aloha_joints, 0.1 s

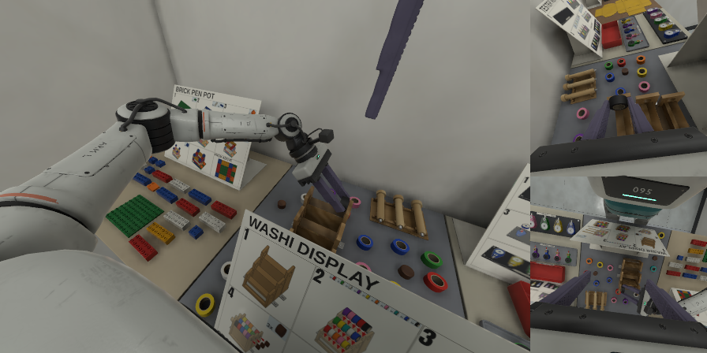R joints 154 7 -116 70 -27 102 -126, 372 -28 454, 0 0 -100, 0 100 0, 128. L joints 93 36 -101 82 -50 51 -64, 549 33 142, 5 -70 -71, -100 2 -9, 41. Torso joints 384. Base. Camera 144 44 514, 67 39 -63, 51 -86 0
[1.625, 0.633, -1.756, 1.426, -0.875, 0.892, -1.112, 0.32, 2.681, 0.115, -2.031, 1.216, -0.471, 1.782, -2.191, 1.00, 0.384, 0.000, 0.000, 0.000]

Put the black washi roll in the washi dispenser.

[1.590, 0.628, -1.760, 1.422, -0.888, 0.866, -1.129, 0.29, 2.681, 0.115, -2.031, 1.217, -0.471, 1.781, -2.191, 1.00, 0.384, 0.000, 0.000, 0.000]
